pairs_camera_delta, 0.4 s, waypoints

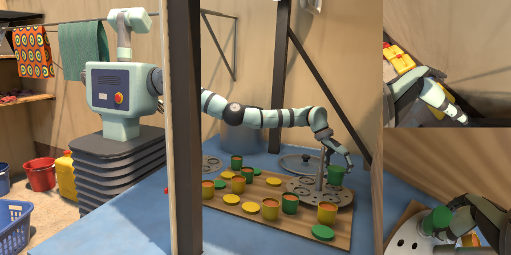R 519 147 969, 2 96 29, 63 21 -75, 52, tips 14 8 105, 18 73 105, 3 72 105. L -161 -107 1663, 73 63 28, 44 -12 -89, 81, tips 13 10 103, 18 -89 104, 3 -90 105. Base. Camera 1298, -2 -96 -29

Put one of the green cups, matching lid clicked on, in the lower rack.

R: position x=+0 y=+19 z=+5 rotation rx=-0.1 ry=+0.0 rz=+0.0 grip=-15 thumb thumb_x=+3 thumb_y=+41 thumb_z=-13 index index_x=-1 index_y=-29 index_z=-6 middle middle_x=+1 middle_y=-14 middle_z=-3 | L: position x=+0 y=+0 z=+0 thumb thumb_x=+0 thumb_y=+0 thumb_z=+0
